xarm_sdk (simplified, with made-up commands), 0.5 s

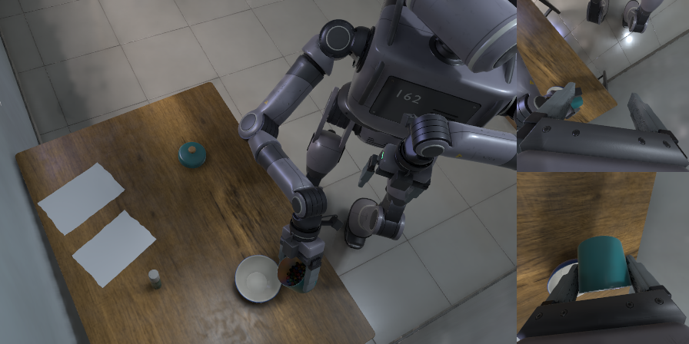R 581 -167 109, 49 16 -86, 51 74 43, 78. L 400 -54 318, 0 0 -100, 0 100 0, 94. Camera 920 -289 1146, -48 -4 -88, -30 95 12
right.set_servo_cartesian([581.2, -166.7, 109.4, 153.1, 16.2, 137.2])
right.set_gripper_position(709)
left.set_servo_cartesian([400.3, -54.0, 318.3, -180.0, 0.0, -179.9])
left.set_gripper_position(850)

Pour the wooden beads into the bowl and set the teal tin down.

right.set_servo_cartesian([581.5, -163.7, 96.7, 152.0, 14.5, 136.6])
right.set_gripper_position(621)
left.set_servo_cartesian([400.1, -53.9, 318.5, -180.0, 0.0, -179.9])
